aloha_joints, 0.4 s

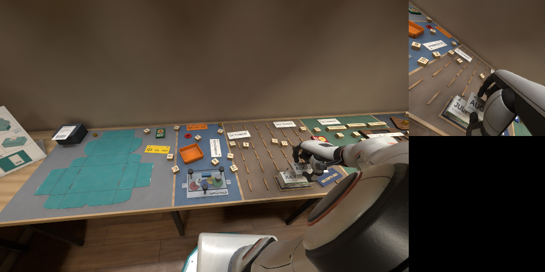R joints 51 -10 130 30 54 -100, 411 -243 875, 1 -2 -100, 99 11 1, 29, tips 23 32 157, 23 101 159, 9 64 90, -14 60 80, -31 59 73. Torso joints 362. Base. Camera 22 158 1433, 72 2 -69, 3 -100 0
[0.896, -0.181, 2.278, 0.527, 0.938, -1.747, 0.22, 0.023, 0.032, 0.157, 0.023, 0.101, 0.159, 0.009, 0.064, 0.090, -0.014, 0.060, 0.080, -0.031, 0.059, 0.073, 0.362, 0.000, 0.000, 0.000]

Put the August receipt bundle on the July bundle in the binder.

[0.893, -0.193, 2.290, 0.521, 0.942, -1.740, 0.10, 0.023, 0.039, 0.155, 0.024, 0.095, 0.157, 0.009, 0.064, 0.089, -0.015, 0.061, 0.079, -0.031, 0.059, 0.072, 0.362, 0.000, 0.000, 0.000]
